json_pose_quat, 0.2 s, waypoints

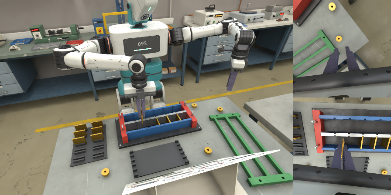R 459 -85 952, 0 -1 -100, 11 99 -1, 5. L 409 410 983, 0 0 -100, -84 55 0, 23. Base. Camera 1024 -175 1464, -79 17 -59, 24 97 -4
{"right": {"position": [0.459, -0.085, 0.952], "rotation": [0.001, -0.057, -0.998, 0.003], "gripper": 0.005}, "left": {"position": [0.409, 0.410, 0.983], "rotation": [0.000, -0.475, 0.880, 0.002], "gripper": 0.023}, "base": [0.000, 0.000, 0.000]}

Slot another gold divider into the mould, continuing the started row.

{"right": {"position": [0.457, -0.063, 0.935], "rotation": [-0.001, -0.004, -1.000, -0.002], "gripper": 0.000}, "left": {"rotation": [0.000, -0.475, 0.880, 0.001]}}
